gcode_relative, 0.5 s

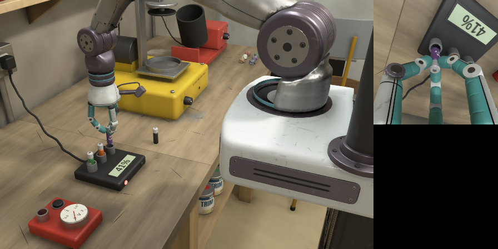R 489 -60 96, 0 0 -100, 0 100 0, 8, tips 0 -12 122, 8 5 121, -9 5 121. Camera 2 610 566, 33 -80 -49, -93 -38 0

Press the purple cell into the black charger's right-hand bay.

G91 G1 X0.3 Y1.5 Z-8.4 A0.0 B0.0 C0.0 S0.0
M100 (thumb) 0.0 -1.1 1.5
M100 (index) 1.5 1.0 1.0
M100 (middle) -1.9 0.2 1.9
